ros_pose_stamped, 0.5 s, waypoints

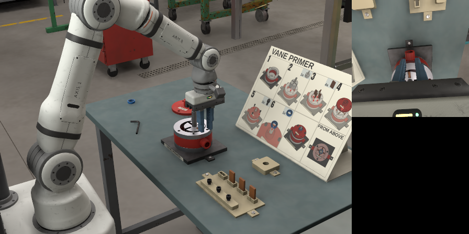R 530 48 958, -1 0 -100, -100 -5 1, 20. Camera -119 -1048 1632, 40 80 -45, 88 -47 -4
pose: {position: {x: 0.5302, y: 0.0484, z: 0.9578}, orientation: {x: 0.724, y: -0.690, z: -0.002, w: 0.003}}
gripper: {position: 0.0197}

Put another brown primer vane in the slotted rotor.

pose: {position: {x: 0.5126, y: -0.1082, z: 0.9393}, orientation: {x: 0.724, y: -0.690, z: -0.001, w: 0.004}}
